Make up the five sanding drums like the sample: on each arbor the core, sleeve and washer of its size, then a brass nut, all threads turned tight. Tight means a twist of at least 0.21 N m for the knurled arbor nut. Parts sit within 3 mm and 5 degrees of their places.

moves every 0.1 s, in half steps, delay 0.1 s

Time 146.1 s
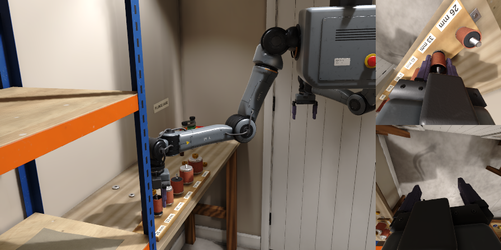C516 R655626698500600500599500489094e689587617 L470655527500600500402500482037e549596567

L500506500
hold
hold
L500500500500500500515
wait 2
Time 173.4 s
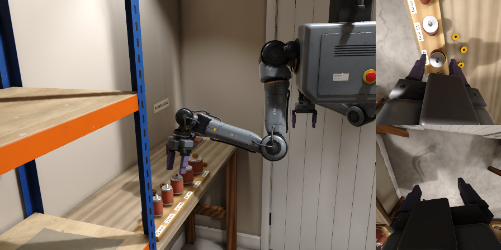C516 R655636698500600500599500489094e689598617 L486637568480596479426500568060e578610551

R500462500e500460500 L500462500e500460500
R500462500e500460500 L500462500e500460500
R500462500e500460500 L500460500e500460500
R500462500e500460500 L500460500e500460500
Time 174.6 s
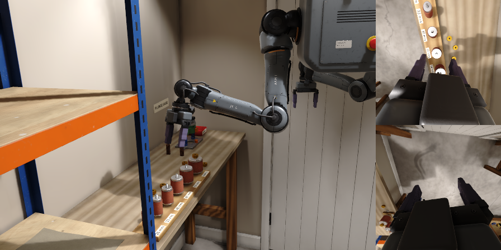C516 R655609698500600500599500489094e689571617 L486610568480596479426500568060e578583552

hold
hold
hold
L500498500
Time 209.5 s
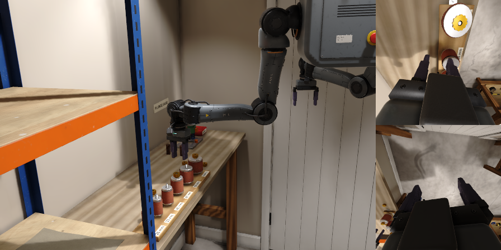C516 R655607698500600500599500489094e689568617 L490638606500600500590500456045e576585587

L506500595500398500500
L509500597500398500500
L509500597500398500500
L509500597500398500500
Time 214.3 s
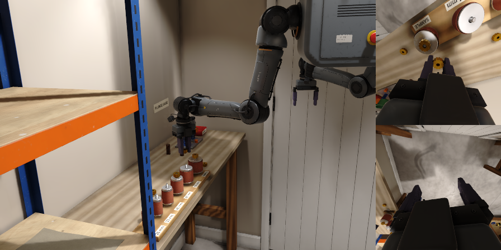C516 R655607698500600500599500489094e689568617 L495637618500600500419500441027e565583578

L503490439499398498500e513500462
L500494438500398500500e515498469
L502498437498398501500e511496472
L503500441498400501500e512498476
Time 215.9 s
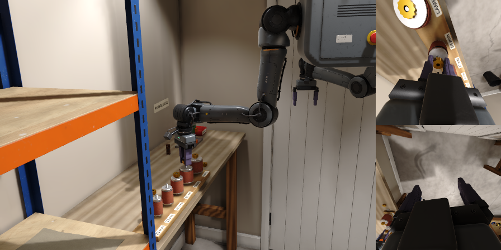C516 R655607698500600500599500489094e689568617 L496641592500600500550500414027e572584573

L501514502
hold
hold
L498502501500546500500
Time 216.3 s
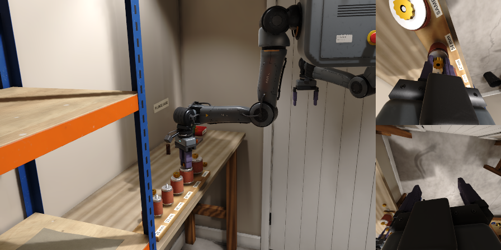C516 R655607698500600500599500489094e689568617 L496643592500600500551500414027e574584577

L498502501500590500500
L498502501500604500500
L498502501500606500500
L498502501500606500500
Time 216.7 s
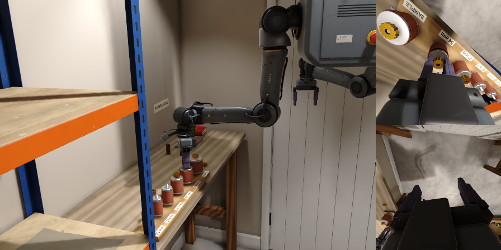C516 R655607698500600500599500489094e689568617 L496643592500600500499500400027e577585577

L498502501500606500500
L498502501500608500500
L498502501500608500500
L498502501502608499500
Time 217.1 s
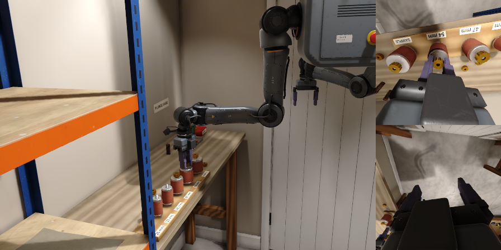C516 R655607698500600500599500489094e689568617 L496643593500600500427500431027e582585578

L498502501502608499500
L498502501500606500500
L498502501500606500500
L498502501500608500500
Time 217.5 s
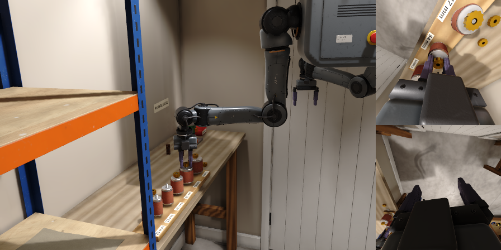C516 R655607698500600500599500489094e689568617 L496643593500600500400500506027e585585579

L498502501500606500500
L498502501500606500500
L498502501500608500500
L498502501502606499500
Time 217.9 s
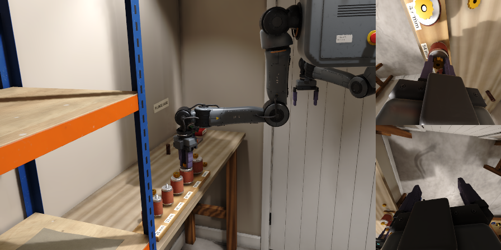C516 R655607698500600500599500489094e689568617 L496643593500600500444500583027e586585581

L498502501502606499500
L498502501500608500500
L498502501500608500500
L498502501500606500500e483500513
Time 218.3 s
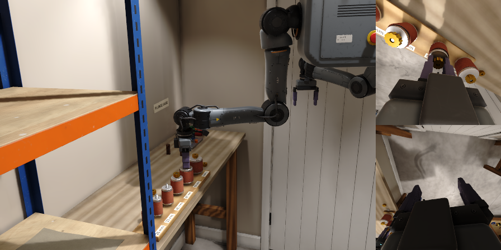C516 R655607698500600500599500489094e689568617 L496643592500600500511500599027e585585583

L498502501500606500500
L498502501500608500500
L498502501502606499500
L498502501502606499500
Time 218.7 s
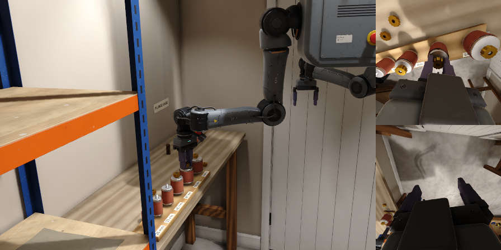C516 R655607698500600500599500489094e689568617 L496643592500600500580500560027e582585585

L498502501500606500500
L498502501500608500500
L498502501500608500500e484498500
L498502501500606500500e493500496
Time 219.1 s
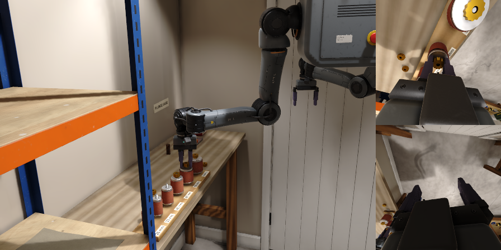C516 R655607698500600500599500489094e689568617 L496644592500600500596500474027e577585587

L498502501500606500500e497500495
L498502501500608500500e498500494
L498502501500608500500e498500494
L498502501500606500500e499500496
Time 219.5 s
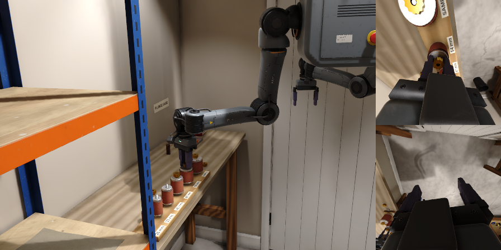C516 R655607698500600500599500489094e689568617 L496644592500600500556500417027e576585587

L498502501500606500500e499500496
L498502501502608499500e499500496
L498502501502606499500
L498502501500606500500e491500498
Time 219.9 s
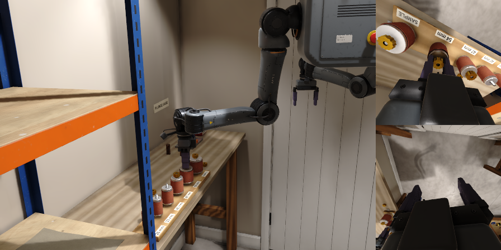C516 R655607698500600500599500489094e689568617 L496644593500600500478500402027e576585587

L498502501500600500500
L498502501500562500500
hold
L498502501501504502500
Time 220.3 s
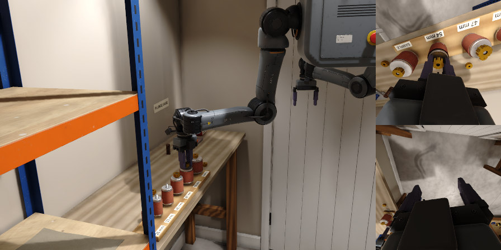C516 R655607698500600500599500489094e689568617 L496644593500600500422500437027e574584588

hold
hold
L498502501500500500510
hold
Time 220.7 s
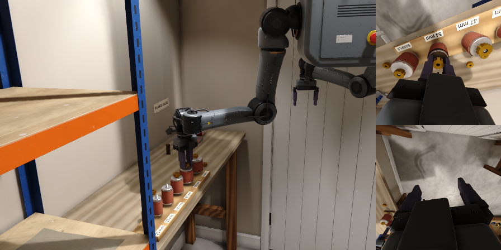C516 R655607698500600500599500489094e689568617 L496644593500600500422500438027e574584588

hold
hold
hold
hold
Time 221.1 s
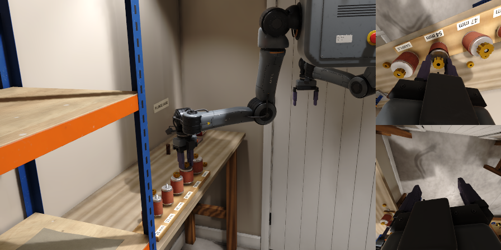C516 R655607698500600500599500489094e689568617 L496644593500600500422500438037e574584588

L500500500500494500500
L500500500500454500500
L500500500500412500500
L502500499500396500500
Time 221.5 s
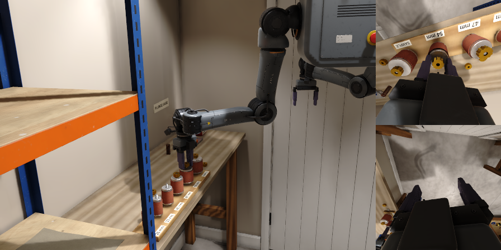C516 R655607698500600500599500489094e689568617 L496644593500600500432500426037e575585587

L502498499500394500500
L500498500498392501500
L500500500498392501500
L499500498499394502500
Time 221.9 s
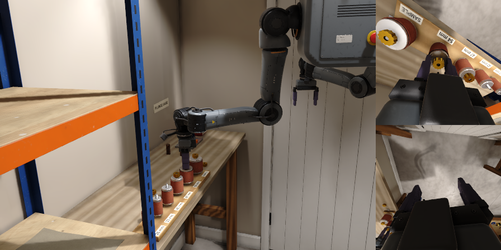C516 R655607698500600500599500489094e689568617 L496644593501600500508500400037e580585586

L500500500501394502500
L500500500500392500500
L500500500500394500500
L500500500500394500500
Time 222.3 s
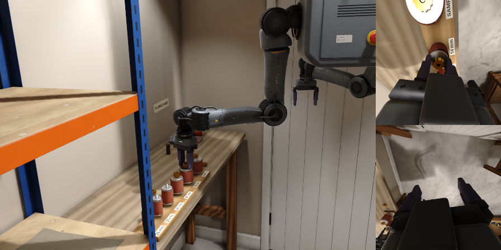C516 R655607698500600500599500489094e689568617 L496644593500600500579500439037e584585584

L500500500500392500500
L500500500498392501500
L500500500498394501500
L500500500500394500500
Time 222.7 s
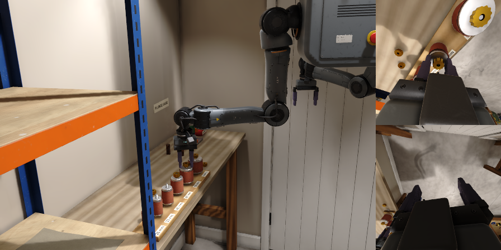C516 R655607698500600500599500489094e689568617 L496644593500600500598500517037e586585582

L500500500500392500500
L500500500500392500500
L500500500500394500500
L500500500500394500500
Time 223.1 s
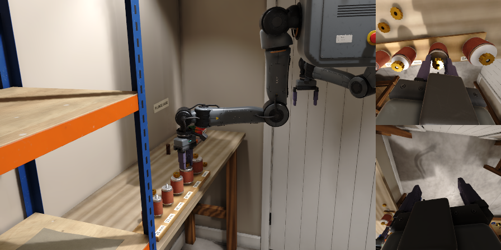C516 R655607698500600500599500489094e689568617 L496644593500600500553500585037e586585580

L499500498500392500500
L499500498500392500500
L498498501500392500500
L499498502500392500500e471498493
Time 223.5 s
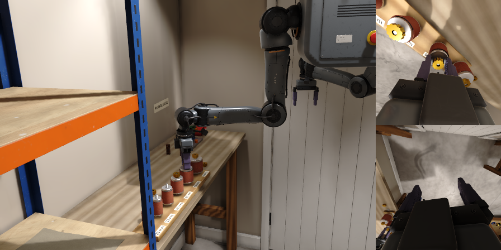C516 R655607698500600500599500489094e689568617 L496644592500600500474500596037e584585579

L500500500499394498500
L500500500499394498500
L500500500500392500500
L500500500500392500500
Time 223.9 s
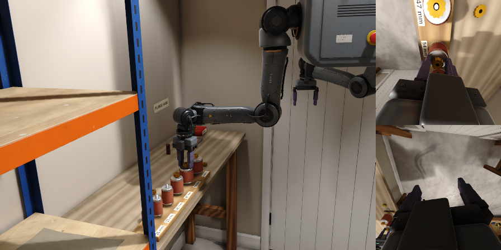C516 R655607698500600500599500489094e689568617 L496644593500600500407500536037e576585578

L500500500500394500500e491500496
L499500498498394501500e501500496
L504502499499394498500e503500497
L500500500500392500500e500500500
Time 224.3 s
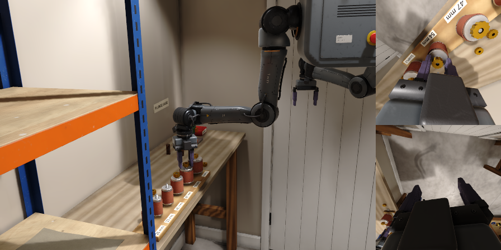C516 R655607698500600500599500489094e689568617 L496644593500600500406500465037e575585577

L500500500500392500500e500500500
L500500500500392500500e500500500
L500500500500392500500e502500499
L500498500500392500500e500500500
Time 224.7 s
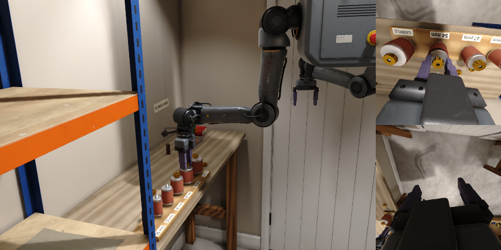C516 R655607698500600500599500489094e689568617 L496644593500600500473500404037e575585577

L500500500500392500500e494498500
L500500500498392501500e489498499
L500500500500400500500e489498497
L500500500500438500500
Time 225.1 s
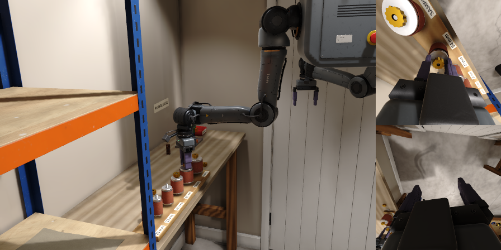C516 R655607698500600500599500489094e689568617 L496643593500600500544500410037e574584577

L498500501
hold
L500500500500500500478
hold
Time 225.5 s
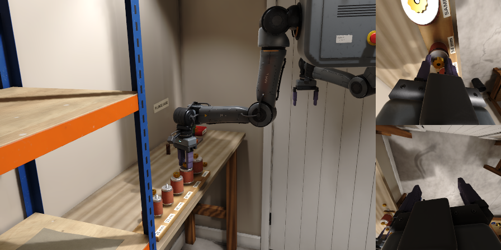C516 R655607698500600500599500489094e689568617 L496643593500600500567500426037e572584577

hold
hold
hold
hold
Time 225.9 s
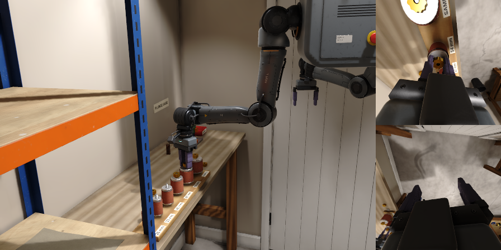C516 R655607698500600500599500489094e689568617 L496643592500600500567500426027e572584577

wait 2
L501500502500546500500
L501500502500590500500
L501500502502602499500
L501500502502604499500
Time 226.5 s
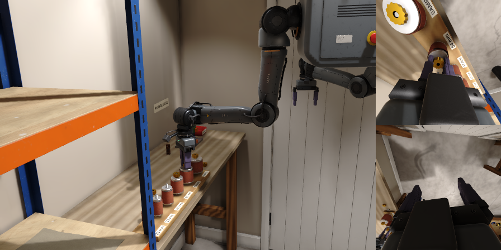C516 R655607698500600500599500489094e689568617 L496643592500600500530500404027e575585577

L501500502500606500500
L500500500500604500500
L500500500500604500500
L500500500500604500500
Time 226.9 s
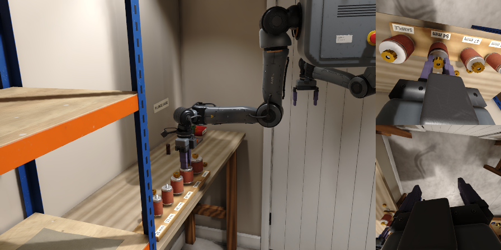C516 R655607698500600500599500489094e689568617 L496644593500600500451500413027e580585578

L500500500500604500500
L500500500500604500500
L499500498499604498500
L499500498500602500500
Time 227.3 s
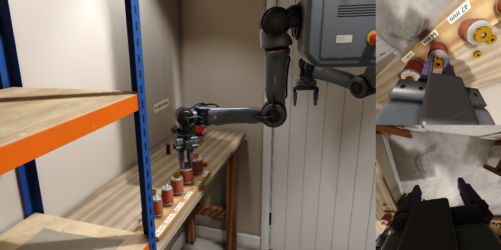C516 R655607698500600500599500489094e689568617 L496644593500600500403500476027e584585579

L499500498500602500500
L498500499500604500500
L498500499500604500500
L498500499500602500500
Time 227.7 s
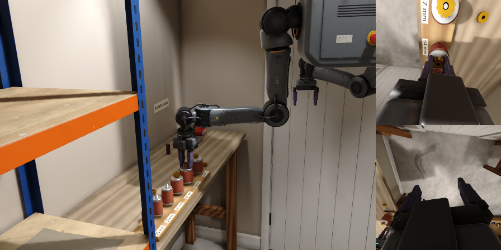C516 R655607698500600500599500489094e689568617 L496644593500600500415500553027e586585580

L498500499500602500500
L498500499500604500500
L496500499500604500500
L496500499500604500500e485500514
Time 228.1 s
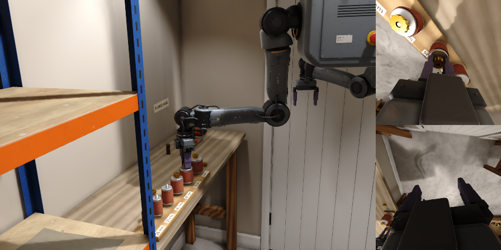C516 R655607698500600500599500489094e689568617 L497644593500600500479500598027e586585582

L496500501500604500500
L496500501500604500500
L496500501500604500500
L496500501500602500500
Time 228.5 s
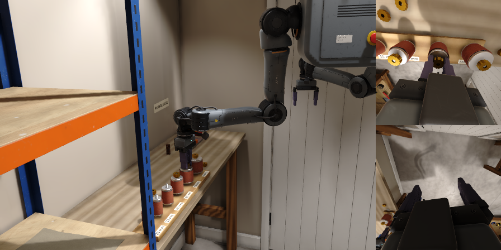C516 R655607698500600500599500489094e689568617 L497644592500600500556500583027e584585584

L496500501500602500500
L497500503500604500500
L497500503500604500500
L499500502500604500500
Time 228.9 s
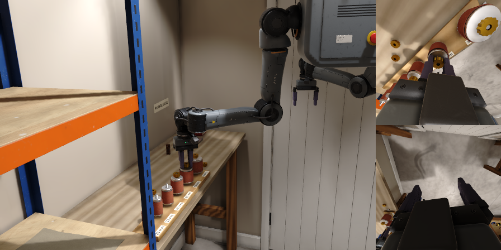C516 R655607698500600500599500489094e689568617 L496644592500600500599500517027e580585586

L499500502500604500500e483498505
L499500502500604500500e492498502
L499500502499602498500e496498501
L501500502499604498500e500500500
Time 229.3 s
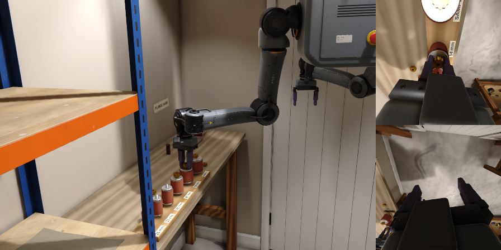C516 R655607698500600500599500489094e689568617 L496644592500600500581500441027e576585587

L501500502500604500500e500500500
L501500502500604500500e499500502
L501500502500604500500e501500502
L501500502500604500500e500500500
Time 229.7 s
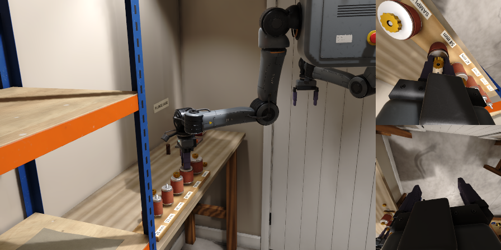C516 R655607698500600500599500489094e689568617 L496644592500600500514500401027e576585587

L500500500500604500500e498500501
L500500500500596500500e496500501
L500500500500560500500
hold
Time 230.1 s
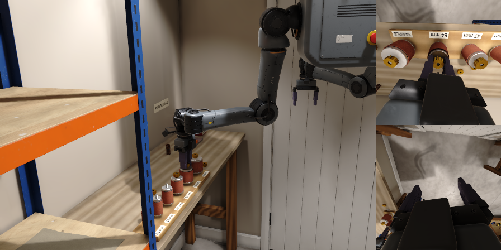C516 R655607698500600500599500489094e689568617 L496644593500600500444500417027e576585587

hold
L500500500500500500510
hold
hold
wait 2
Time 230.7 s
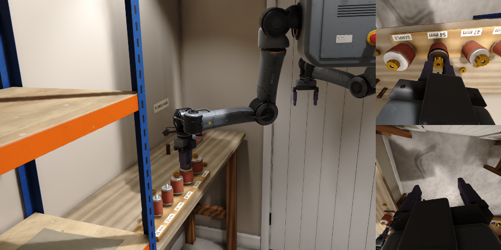C516 R655607698500600500599500489094e689568617 L496644593500600500441500419030e575585587

hold
L500500500500492500500
L500500500500456500500
L500500500500416500500
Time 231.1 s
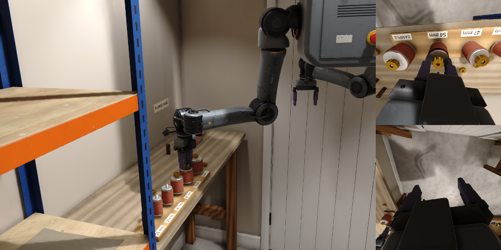C516 R655607698500600500599500489094e689568617 L496644593500600500443500418037e575585587

L502500499500400500500
L500500500500396500500
L500500500500396500500
L500500500500396500500
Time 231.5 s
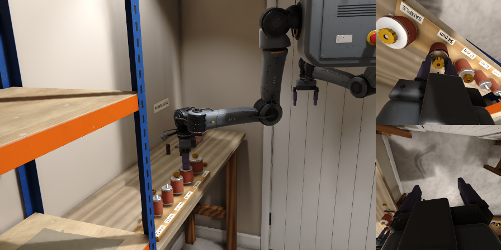C516 R655607698500600500599500489094e689568617 L496644593500600500511500401037e580585586

L500500500500398500500
L500500500498398501500
L500500500498396501500
L500500500500396500500
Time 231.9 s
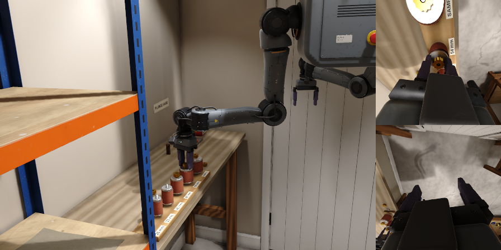C516 R655607698500600500599500489094e689568617 L496644593500600500579500439037e584585584

L500500500500398500500
L500498500500398500500
L499500498500396500500
L500500500500396500500
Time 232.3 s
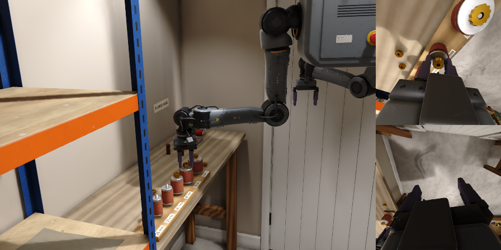C516 R655607698500600500599500489094e689568617 L496644593500600500599500514037e586585582

L500500500498398501500
L500500500498398501500
L500500500500396500500
L500500500500396500500
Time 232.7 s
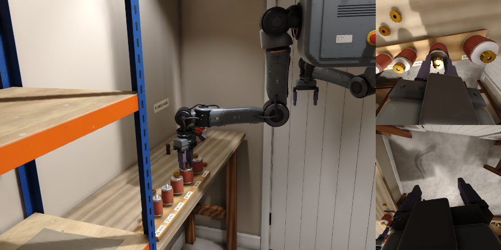C516 R655607698500600500599500489094e689568617 L496644593500600500550500587037e586585580

L500500500500398500500
L500500500500398500500
L500498500500396500500
L500498500500396500500
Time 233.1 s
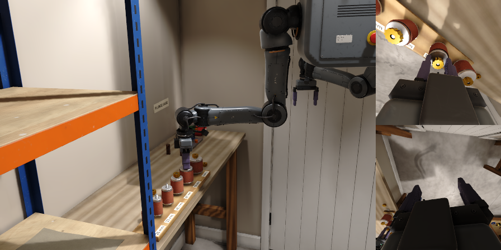C516 R655607698500600500599500489094e689568617 L496644593500600500472500596037e583585579

L500500500500398500500
L500500500500396500500
L498500499500396500500
L498500501500396500500
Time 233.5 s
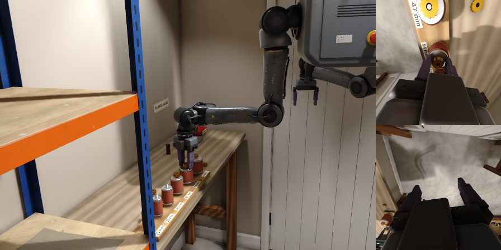C516 R655607698500600500599500489094e689568617 L496644593500600500411500546037e579585578

L501500502499398498500
L500500500499398498500
L499500498500398500500e489498499
L500500500500396500500e502500499
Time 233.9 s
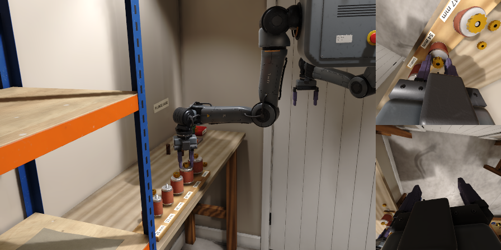C516 R655607698500600500599500489094e689568617 L496644593500600500402500478037e575585577

L502500499500396500500e504500499
L500500500500396500500e501498498
L500500500500396500500e502498499
L500500500500396500500e500498500
